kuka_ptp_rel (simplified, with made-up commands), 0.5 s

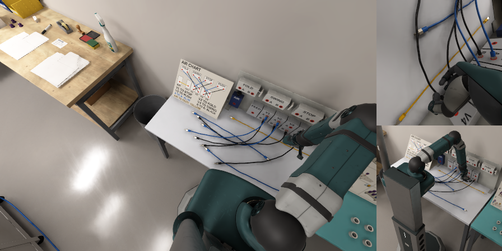R joints 16 68 96 -8 -104, 580 -183 943, 28 -69 -67, 28 73 -63, 13, tips 18 27 106, 18 67 107, 7 43 74. Torso joints 915. Base. Camera -6 205 1846, 38 22 -90, 50 -86 0

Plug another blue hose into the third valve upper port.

PTP_REL {A1 0.74, A2 0.46, A3 7.70, A4 -13.53, A5 31.78}
GRIP(13.1)
